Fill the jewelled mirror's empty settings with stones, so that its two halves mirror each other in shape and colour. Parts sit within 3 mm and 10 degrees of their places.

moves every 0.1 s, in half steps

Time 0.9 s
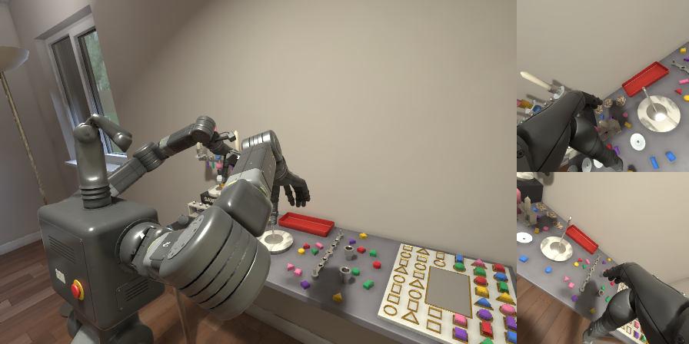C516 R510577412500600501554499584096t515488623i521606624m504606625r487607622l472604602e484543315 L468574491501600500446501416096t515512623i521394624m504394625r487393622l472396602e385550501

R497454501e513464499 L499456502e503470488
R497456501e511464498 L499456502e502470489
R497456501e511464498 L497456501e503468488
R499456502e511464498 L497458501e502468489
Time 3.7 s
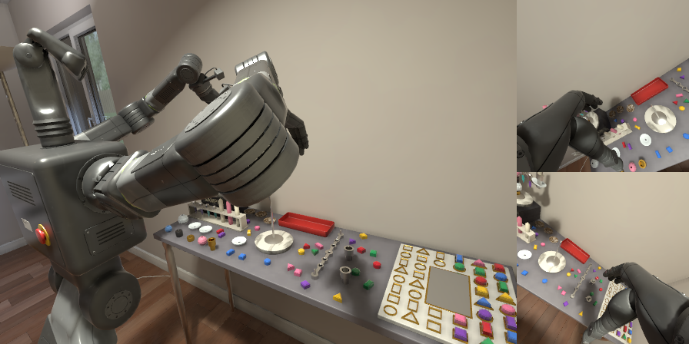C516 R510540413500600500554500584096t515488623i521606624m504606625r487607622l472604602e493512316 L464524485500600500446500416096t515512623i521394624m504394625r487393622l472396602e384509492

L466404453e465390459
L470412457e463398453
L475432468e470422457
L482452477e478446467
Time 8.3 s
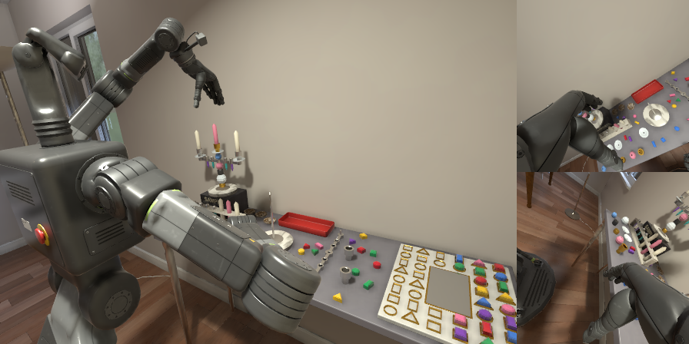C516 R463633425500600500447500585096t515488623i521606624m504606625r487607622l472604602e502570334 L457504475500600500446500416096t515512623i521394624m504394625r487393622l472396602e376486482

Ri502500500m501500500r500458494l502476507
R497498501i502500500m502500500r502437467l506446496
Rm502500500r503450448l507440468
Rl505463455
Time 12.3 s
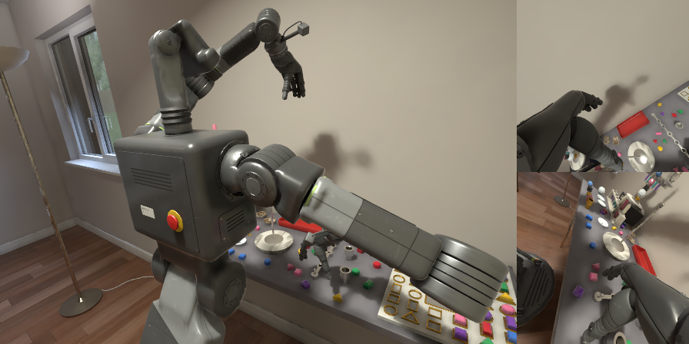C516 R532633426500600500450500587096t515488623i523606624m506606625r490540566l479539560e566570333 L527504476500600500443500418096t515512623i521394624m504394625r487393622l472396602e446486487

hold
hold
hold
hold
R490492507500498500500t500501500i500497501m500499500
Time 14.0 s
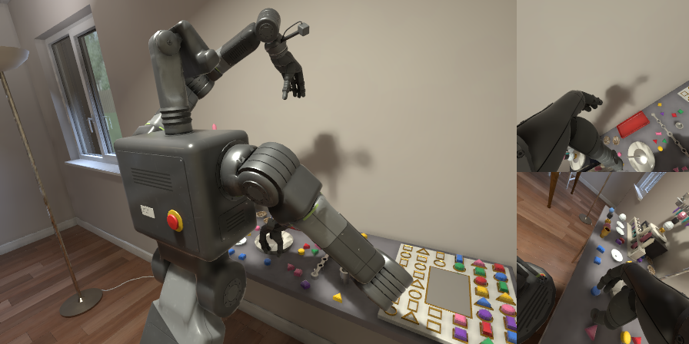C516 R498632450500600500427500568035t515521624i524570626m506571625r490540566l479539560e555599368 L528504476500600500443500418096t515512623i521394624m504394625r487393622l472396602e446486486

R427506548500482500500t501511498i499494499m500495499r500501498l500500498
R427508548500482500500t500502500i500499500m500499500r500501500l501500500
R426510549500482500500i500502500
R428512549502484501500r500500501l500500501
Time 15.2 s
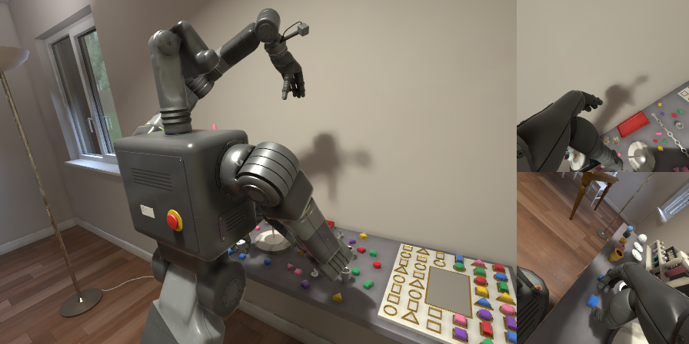C516 R469642469500600499412500547032t515523624i524570625m506570625r490541566l479539560e536606399 L527504477500600500443500418096t515512623i521394624m504394625r487393622l472396602e446486486

hold
hold
hold
R500498497
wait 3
R500502497
R501506496
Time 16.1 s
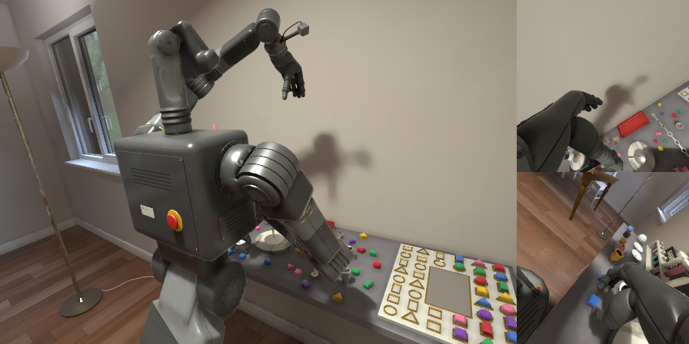C516 R469642469500600500412500547032t515523624i524570625m506570625r490541566l479539560e536606398 L527504477500600500443500418096t515512623i521394624m504394625r487393622l472396602e446486486

R501510496
R502510497503500500500
R502510497
R500508497
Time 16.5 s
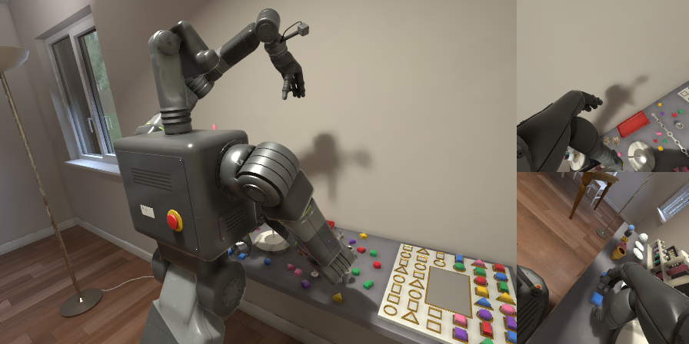C516 R470644468500600501412500547032t515523624i524570625m506570625r490541566l479539560e536606396 L527504477500600500443500418096t515512623i521394624m504394625r487393622l472396602e446486486

R498508499
R498508499
R498506499
R498506499
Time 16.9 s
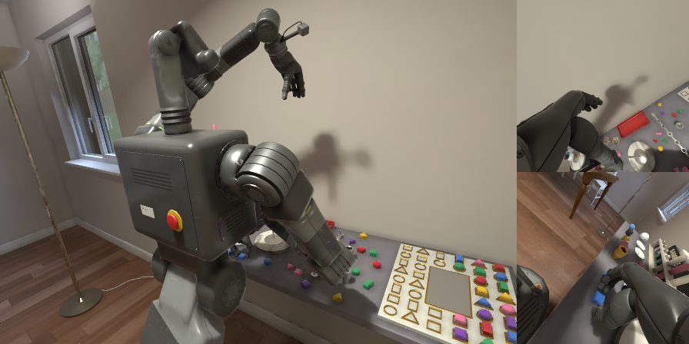C516 R470646468500600501412500547032t515523624i524570625m506570625r490541566l479539560e536607396 L527504477500600500443500418096t515512623i521394624m504394625r487393622l472396602e446486486

R500506500
R500508500
R498508499
R498508499
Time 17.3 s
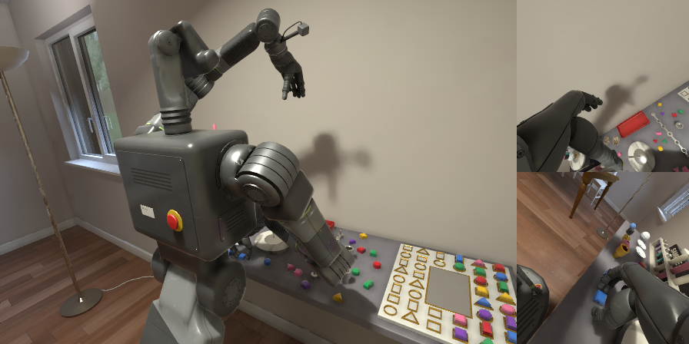C516 R470648468500600501412500547032t515523624i524570625m506570625r490541566l479539560e536607396 L527504477500600500443500418096t515512623i521394624m504394625r487393622l472396602e446486486

hold
R498502499
R498498499
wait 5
R500496500
R500492500497500500500
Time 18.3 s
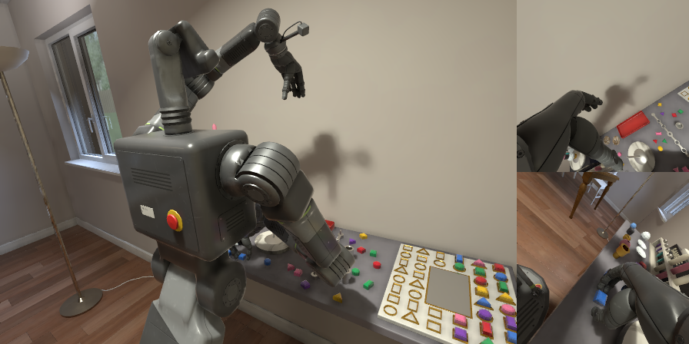C516 R470648468500600501412500547032t515523624i524570625m506570625r490541566l479539560e536607396 L527504477500600500443500418096t515512623i521394624m504394625r487393622l472396602e446486486

hold
hold
hold
Rt500504500i500497500m500497500
R498500499t500506500i500495500m500495500
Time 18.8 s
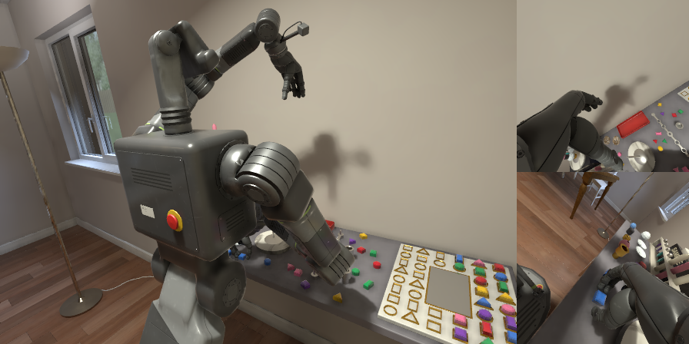C516 R470647468500600499412500547031t515524624i524570625m506570625r490541566l479539560e536607396 L527504477500600500443500418096t515512623i521394624m504394625r487393622l472396602e446486486

Ri500495500m500495500
Rt500505500i500495500m500495500
Rt500504500i500495500m500495500
Rt500499500i500494500m500495500
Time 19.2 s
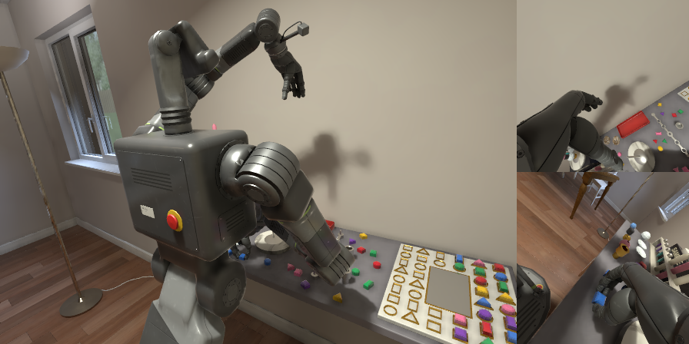C516 R470647468500600499412500547020t515529625i524564626m506564626r490541566l479539560e536607396 L527504477500600500443500418096t515512623i521394624m504394625r487393622l472396602e446486486

Rt500504499i500498499m500498499
Rt501511497i499497498m500497498r500500498l500500498
Rt502517495i499496498m500496497r500500497l501500497
R500494500i499494498
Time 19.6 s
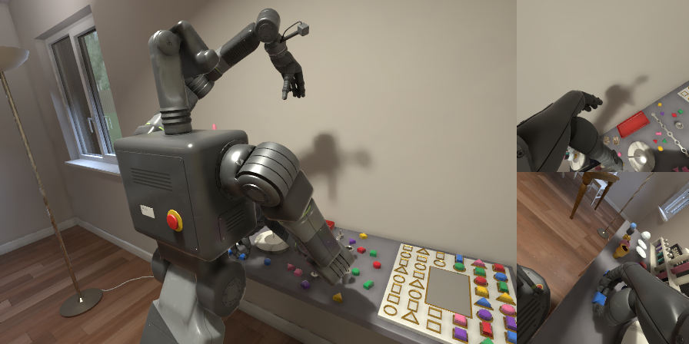C516 R470647468500600499412500547018t515530624i524563625m506563625r490541564l479539558e536607396 L527504477500600500443500418096t515512623i521394624m504394625r487393622l472396602e446486486

R502474497t501514496i499493498m500493497r500500497l501501497
R508454493i499492498r500500497
R529446482l500500498
R552454467500502500500r500500497l500500498
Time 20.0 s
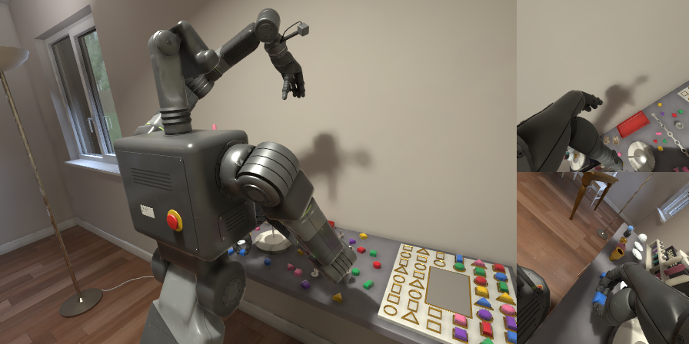C516 R471642467500600500412500547017t515531624i524563625m507563625r490541561l479540555e538605396 L527504477500600500443500418096t515512623i521394624m504394625r487393622l472396602e446486486

R579466452
R593476442500504500500i499493498r500500497l500501498
R602484437
R604488435500504500500
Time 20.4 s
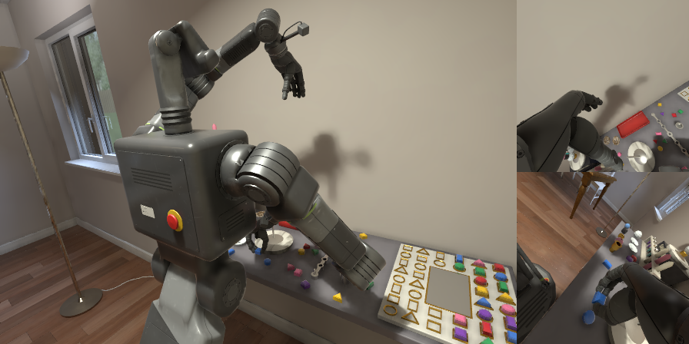C516 R489636456500600500413500549017t515531624i524563625m507563625r491540558l479540553e551601383 L527504476500600500443500418096t515512623i521394624m504394625r487393622l472396602e446486486

R601492438r499501499l500501498
R603492440
R603494440498502499500
R604494438498504499500r500501499
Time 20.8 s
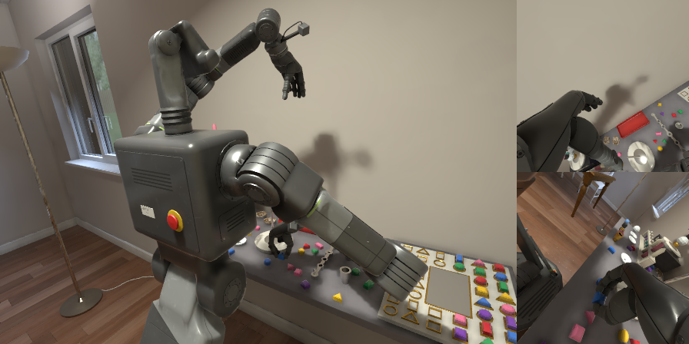C516 R510634445500600500414500551017t515531624i524563625m507563625r490541557l478541551e563591365 L528504476500600500443500418096t515512623i521394624m504394625r487393622l472396602e446486486

R602496437500504500500
R601494438500504500500
R603496440
R603496440498504499500
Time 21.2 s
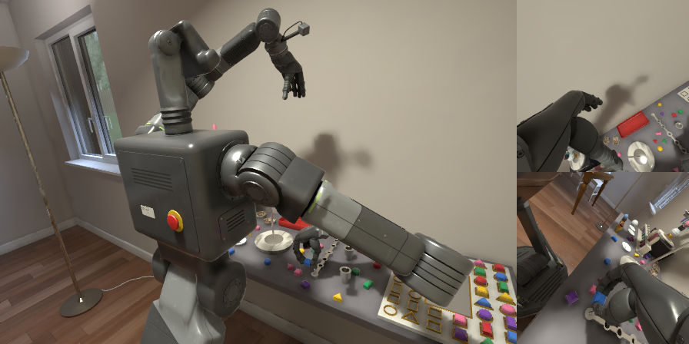C516 R530633432500600501415499553017t515531624i524563625m507563625r490542556l478541551e569578348 L528504476500600500443500418096t515512623i521394624m504394625r487393622l472396602e446486486

R604496438
R601494438
R601496438500502500500
R604498438500504500500
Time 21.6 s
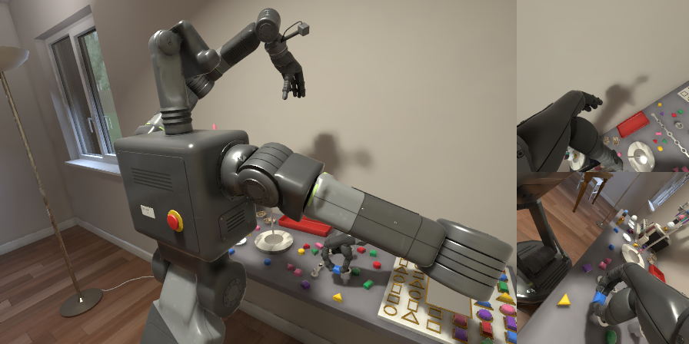C516 R548633422500600500416500554017t515531624i524563625m507563625r490542556l478541551e571564336 L528504476500600500443500418096t515512623i521394624m504394625r487393622l472396602e446486487

R601498438
R604498438500504497500
R600502440
R595510444498504499500
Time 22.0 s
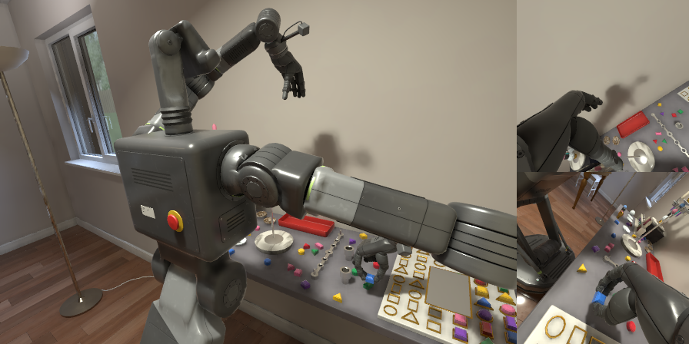C516 R571633408500600501418500557017t515531624i524563625m507563625r490542556l478541551e571554331 L528504476500600500443500418096t515512623i521394624m504394625r487393622l472396602e446486487

R571522456
R546530472
R520522487
R505508496
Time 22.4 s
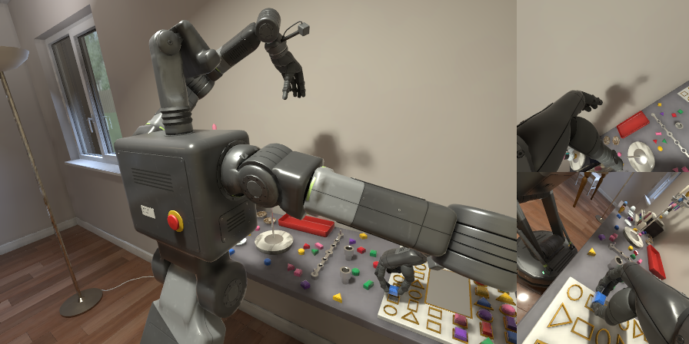C516 R581638402499600500418499558017t515531624i524563625m507563625r490542556l478541551e571556331 L528504476500600500443500418096t515512623i521394624m504394625r487393622l472396602e446486487

hold
hold
R497498500
hold
hold
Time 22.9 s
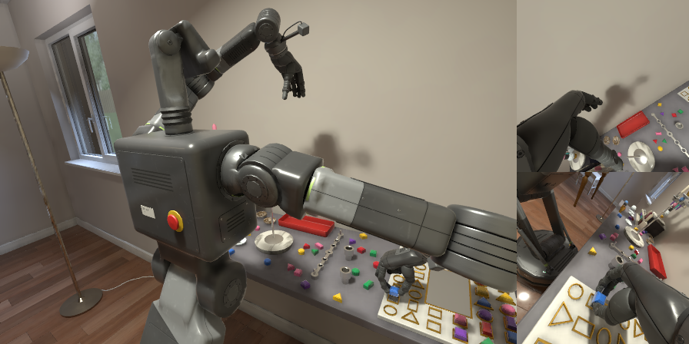C516 R582638402500600500418500557017t515531624i524563625m507563625r490542556l478541551e571556331 L528504476500600500443500418096t515512623i521394624m504394625r487393622l472396602e446486487

R498498503
hold
hold
hold
R499510502
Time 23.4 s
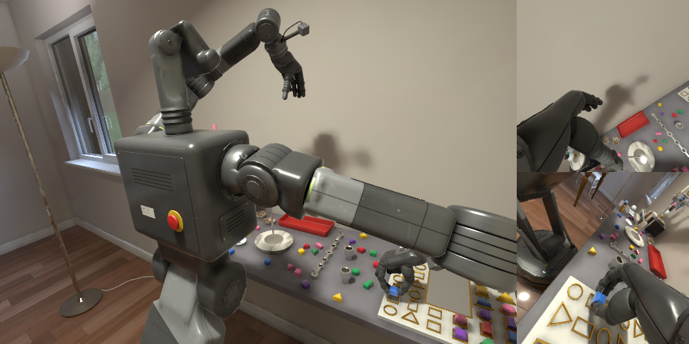C516 R582638402500600500418500557017t515531624i524563625m507563625r490542556l478541551e571556331 L528504476500600500443500418096t515512623i521394624m504394625r487393622l472396602e446486487

R499522504
R499526504
R499520502
R498512499501502498500
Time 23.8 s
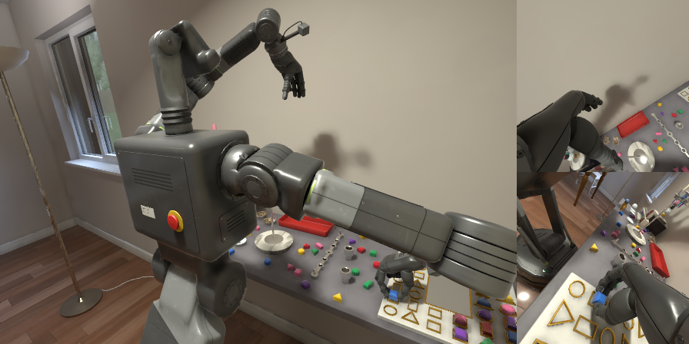C516 R582643403500600500418500557017t515531624i524563625m507563625r490542556l478541551e570560332 L528504476500600500443500418096t515512623i521394624m504394625r487393622l472396602e446486487

hold
hold
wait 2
Rt501507498i499496499m500497499
R499500502t500501500i500499500m500499500
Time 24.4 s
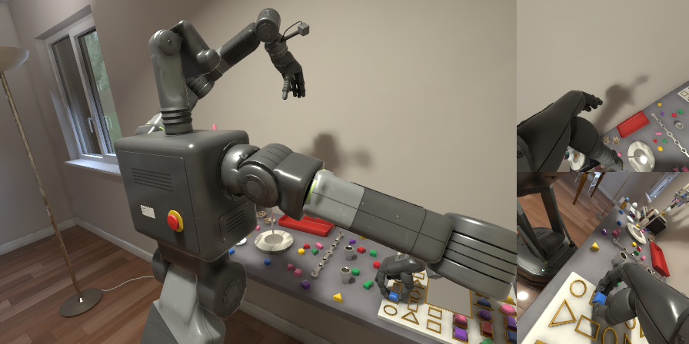C516 R582644402500600501419500558017t515531624i524563625m507563625r490542556l478541551e570560332 L528504476500600500443500418096t515512623i521394624m504394625r487393622l472396602e446486487

Rt500499500i500501500m500501500
Rt500499500i500502500m500502500
Rt500499500i500503500m500503500
Rt500498500i500503500m500504501
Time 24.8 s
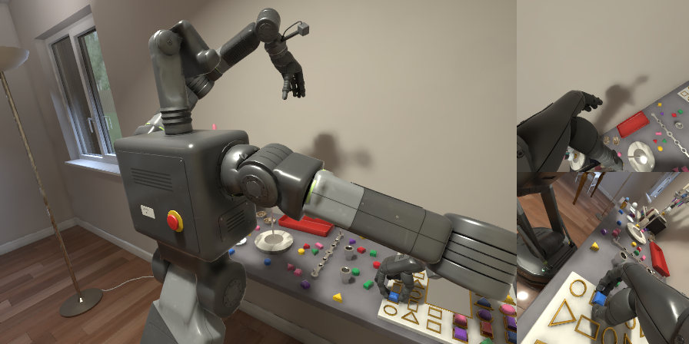C516 R582644402500600501419500558021t515528624i524565626m507564624r490542556l478541551e570560332 L527504476500600500443500418096t515512623i521394624m504394625r487393622l472396602e446486487

R497498500t500495500i500505500m500507501r500499504l500500502
R497494500t500496500m500508501l500499503
R497474500m500503500r500497504l501498506
R495454504500502500500r500499505l500499503
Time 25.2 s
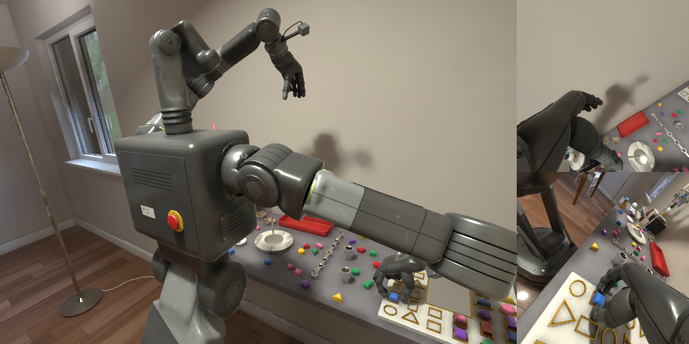C516 R582643403500600501419500558031t515524624i524570626m507571625r490541560l478541553e570559332 L528504476500600500443500418096t515512623i521394624m504394625r487393622l472396602e446486487

R490450513500508500500
R484462525500514500500r500501503l500500502
R472480547499522502500r500500502
R461492566499528502500r500500502
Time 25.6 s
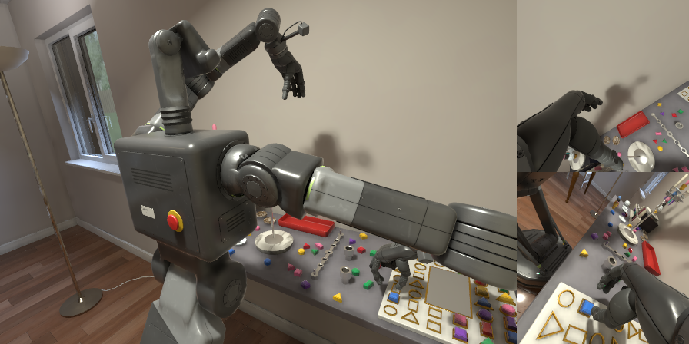C516 R579635407500600500424500565032t515524624i524570626m507571625r490540565l478540557e571555331 L527504476500600500443500418096t515512623i521394624m504394625r487393622l472396602e446486487

R458506573500530500500l500500502
R461518566500528500500
R474530545500524500500
R484538525500520500500l501499501
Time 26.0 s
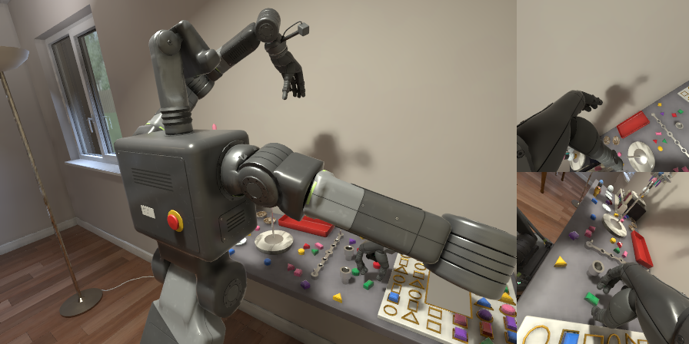C516 R573638419500600500436500577032t515524624i524570626m507571625r490540566l478540559e570562334 L527504476500600500443500418096t515512623i521394624m504394625r487393622l472396602e446486487

R494528508500514500500
hold
R497500500
hold
hold
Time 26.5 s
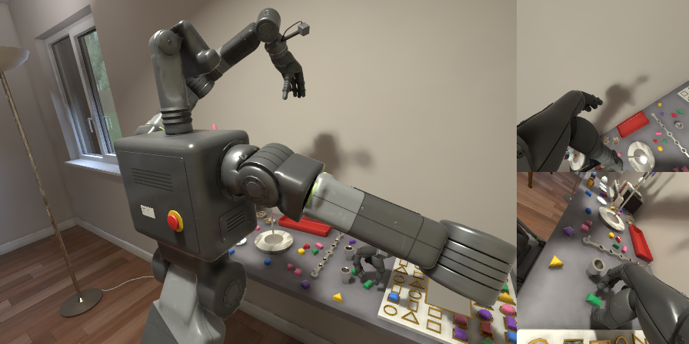C516 R572642420499600499442500582032t515524624i524570626m507571625r490540566l479539560e570565335 L528504476500600500443500418096t515512623i521394624m504394625r487393622l472396602e446486487

R497508500501498498500t500505500i500494500m500495500
R497520500501496498500
R498526499501496498500t500505500i500494500m500495500
R498520499t500505500i500494500m500495500
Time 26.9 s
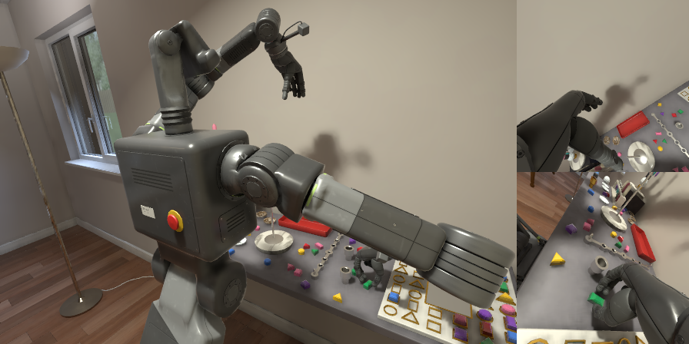C516 R571646420500600500441500581022t515528624i524564626m507566625r490540566l479539560e569567335 L528504476500600500443500418096t515512623i521394624m504394625r487393622l472396602e446486487

R497510500i500494500m500495500
R497502500t500504500i500494500m500495500
Ri500494500m500495500
Rt499500500i500499500m500495500
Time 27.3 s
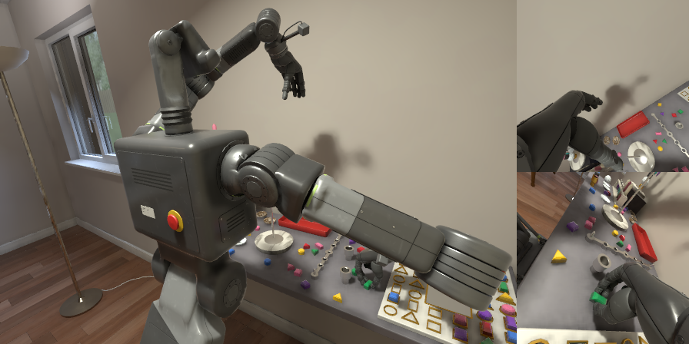C516 R571647421500600500440500580013t515531625i524559626m507560626r490540566l479539560e569568336 L527504476500600500443500418096t515512623i521394624m504394625r487393622l472396602e446486487

Rt500504499i499497499m500499499
Rt501511497i499495498m499498498r500501498l500501498
Rt502516495i498492497m499495497r500500497l501500497
R497494500t502516495r500500497l501500497
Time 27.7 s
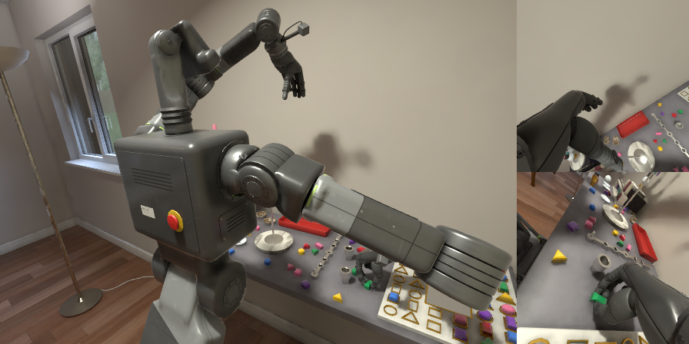C516 R572647420500600500440500580012t515532624i524558626m506560625r490540564l479539558e569568335 L528504476500600500443500418096t515512623i521394624m504394625r487393622l472396602e446486487

R499474502i498491497m500493497r500500497l501500497
R505452504500498500500r500500497
R524444515500492500500r500500497l500500498
R545450526500486500500r500500497l500500498e513506532
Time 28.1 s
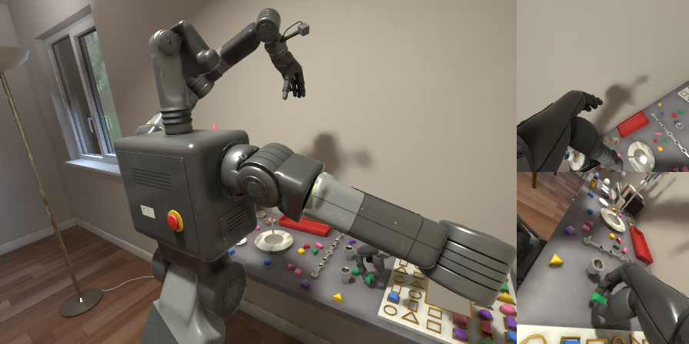C516 R573641421500600500439500579011t515532624i524558626m507559625r490540561l479539555e570565335 L527504476500600500443500418096t515512623i521394624m504394625r487393622l472396602e446486487

R573462542500482500500e514530561
R590472553500478500500r500501497l500501498e516538585
R598480559500476500500
R601484558500476500500
